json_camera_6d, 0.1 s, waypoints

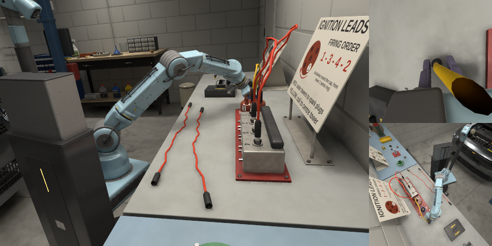R 354 -133 1266, 66 64 39, -8 57 -82, 29. Base. Camera 409, -9 -93 -37
{"arm": {"position": [0.354, -0.133, 1.266], "rotation": [0.745, -0.510, -0.430, -0.078, 0.574, -0.815], "gripper": 0.029}, "base": [0.000, 0.000, 0.000]}

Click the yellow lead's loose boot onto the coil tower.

{"arm": {"position": [0.354, -0.133, 1.265], "rotation": [0.744, -0.514, -0.427, -0.078, 0.567, -0.820], "gripper": 0.000}, "base": [0.001, 0.000, 0.000]}
